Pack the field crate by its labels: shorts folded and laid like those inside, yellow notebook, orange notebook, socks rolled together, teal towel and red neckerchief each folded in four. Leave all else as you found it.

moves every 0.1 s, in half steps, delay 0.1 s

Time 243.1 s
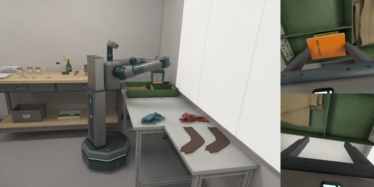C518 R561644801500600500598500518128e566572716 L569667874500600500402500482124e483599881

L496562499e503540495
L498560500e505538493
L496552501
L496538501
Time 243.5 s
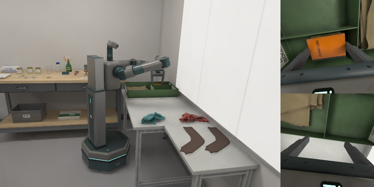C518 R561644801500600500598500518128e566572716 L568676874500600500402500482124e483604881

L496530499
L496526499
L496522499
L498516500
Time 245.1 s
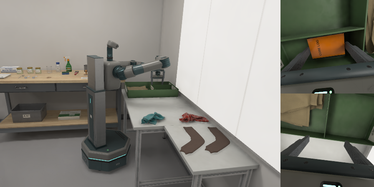C518 R561644801500600500598500518128e566572716 L568682874500600500402500482128e483607881

L496452501
L496434501
L496420501e501456494
L496414501e505452489
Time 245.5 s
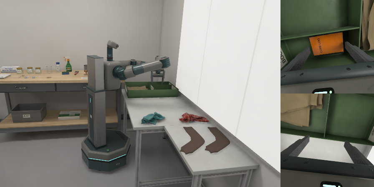C518 R561644801500600500598500518128e566572716 L569674874500600500402500482128e483602881

L496412501e506454487
L492414499e499458492
L466426491e481460521
L437436483e457462551
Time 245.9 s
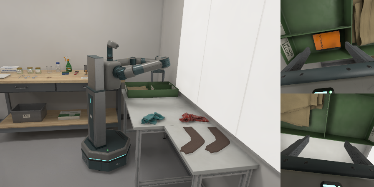C518 R561644801500600500598500518128e566572716 L568661874500600500402500482128e483595881

L412446476e439464569
L403448473
L401450471
L403448471
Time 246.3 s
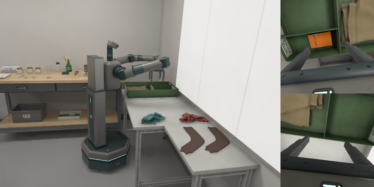C518 R561644801500600500598500518128e566572716 L557652871501600501402501482128e474588891

L401450471
L407452473e443474542
L431466481e461482528
Le480488513
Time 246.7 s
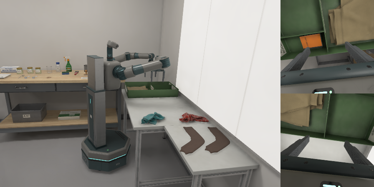C518 R561644801500600500598500518128e566572716 L540643866501600501402501482128e461582902

hold
hold
hold
L496498499
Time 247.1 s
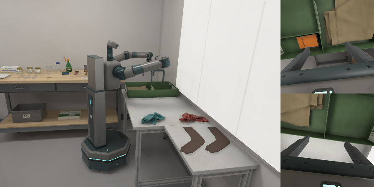C518 R561644801500600500598500518128e566572716 L537641865500600500402500482128e460582902

B498498498
B492492494
B483483488
B475475481
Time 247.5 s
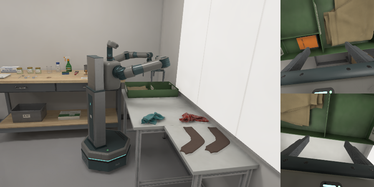C518 R561644799500600499598500518128e565572713 L537642863500600500402500482128e461581900

B467468475
B460462470
B456457467
B454455464
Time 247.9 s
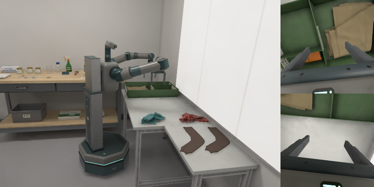C518 R559644770500600499599500511128e558572685 L540641836500600500401500489128e467581878

B452455463
B453456464
B456458467
B461462470
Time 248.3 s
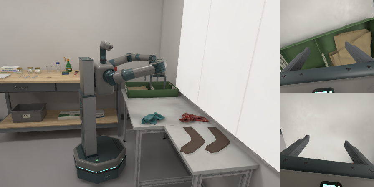C518 R554644727500600500600500500128e543572643 L542641794500600501400500500128e474581845

B467468475
B475475480
B484483487
B493492494
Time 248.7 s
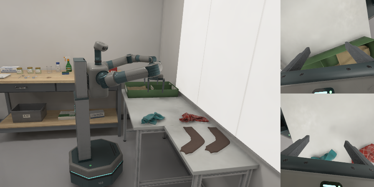C518 R547644696500600500600500492128e530572614 L540641764500600501400500508128e476582820

B498496498
B499493499
B499485499
B498477497
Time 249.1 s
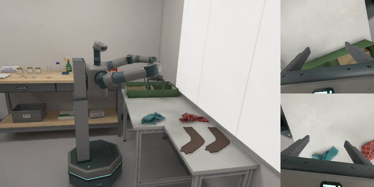C518 R546644692500600499600500491128e528572609 L541642760500600500400500509128e477582816

B497469496
B496463495
B496457495
B496452494
